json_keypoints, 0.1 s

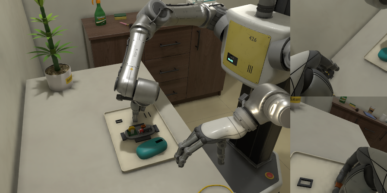R 627 -44 14, 16 -9 -98, -47 -88 0, 6, tips 17 35 123, 19 65 124, 7 48 69, -11 45 62. L 607 338 138, 26 0 -97, -91 34 -25, 104, tips 9 10 133, 25 -112 135, 6 -113 135, -11 -113 131. Camera 949 688 683, -37 -72 -58, -88 47 -2
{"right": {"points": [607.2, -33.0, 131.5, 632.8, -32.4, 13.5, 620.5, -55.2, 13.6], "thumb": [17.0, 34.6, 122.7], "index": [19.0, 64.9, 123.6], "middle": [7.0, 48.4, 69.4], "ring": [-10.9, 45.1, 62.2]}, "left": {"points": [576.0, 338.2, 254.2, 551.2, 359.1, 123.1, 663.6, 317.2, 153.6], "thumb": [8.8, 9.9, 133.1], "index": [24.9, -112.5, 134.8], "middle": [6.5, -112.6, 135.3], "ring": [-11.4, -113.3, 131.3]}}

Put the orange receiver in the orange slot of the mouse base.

{"right": {"points": [607.9, -33.5, 127.6, 632.8, -35.7, 9.8, 623.2, -53.2, 9.8], "thumb": [17.4, 39.8, 120.8], "index": [19.0, 61.2, 122.0], "middle": [7.0, 48.4, 69.3], "ring": [-10.9, 44.7, 62.6]}, "left": {"points": [576.0, 338.3, 254.1, 551.2, 359.3, 123.1, 663.5, 317.3, 153.5], "middle": [6.5, -112.5, 135.3]}}
